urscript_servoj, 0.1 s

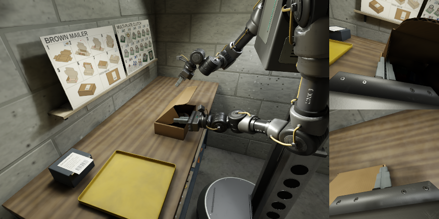R joints 29 26 -69 116 73 -96 0, 501 -186 196, 53 -2 -85, -3 -100 0, 0. L joints -17 -5 -36 90 34 9 -4, 434 65 115, 99 -2 -15, -2 -100 1, 2. Torso joints 927. Base. Camera 245 743 604, 30 -80 -52, -94 -33 -3
servoj([0.5025, 0.4501, -1.2122, 2.0275, 1.2712, -1.6677, 0.0069]) # right
rq_move(255) # right
servoj([-0.3037, -0.0829, -0.6242, 1.5622, 0.5906, 0.1590, -0.0728]) # left
rq_move(250) # left
set_torso([0.927])
set_base([0.000, 0.000, 0.0000])

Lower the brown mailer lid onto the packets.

servoj([0.4920, 0.2900, -1.1226, 1.8772, 1.1456, -1.7663, 0.0282]) # right
rq_move(254) # right
servoj([-0.2992, -0.0891, -0.6230, 1.5523, 0.5940, 0.1527, -0.0794]) # left
rq_move(255) # left
set_torso([0.929])
set_base([0.000, 0.000, -0.0004])
